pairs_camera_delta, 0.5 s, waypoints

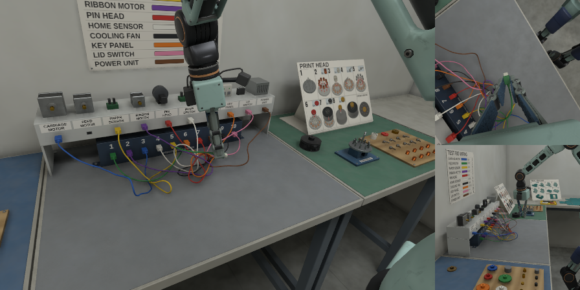R 0 8 638, 15 85 51, 16 49 -86, 15. Base. Camera 1263, 6 -87 -49

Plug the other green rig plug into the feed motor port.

position x=-111 y=-33 z=-11 rotation rx=+3.7 ry=-27.3 rz=-19.2 grip=-15
